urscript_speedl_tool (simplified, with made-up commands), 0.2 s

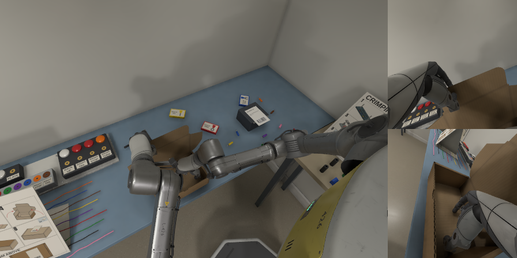R -15 908 429, 6 100 0, -100 7 3, 43, tips 12 10 131, 16 91 133, 7 47 80, -11 44 71. L -144 669 449, 8 85 52, 46 43 -77, 0, tips 18 -38 122, 19 -63 124, 7 -47 79, -11 -43 71. Base. Camera 927, 1 79 61, 100 -2 0

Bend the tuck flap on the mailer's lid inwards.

right: speedl(in_tool([0.000, 0.000, 0.000, 0.00, 0.00, 0.00]), a=5)
right: rq_move(147)
right: set_thumb([0.000, 0.000, 0.000])
right: set_index([0.000, 0.000, 0.000])
right: set_middle([0.000, 0.000, 0.000])
right: set_ring([0.000, 0.000, 0.000])
left: speedl(in_tool([0.013, 0.135, -0.039, 0.63, 0.01, 0.23]), a=5)
left: rq_move(255)
left: set_thumb([0.008, -0.016, 0.005])
left: set_index([0.000, -0.009, 0.001])
left: set_middle([0.000, 0.000, 0.000])
left: set_ring([0.000, 0.000, 0.000])
set_base([0.000, 0.000, 0.00])
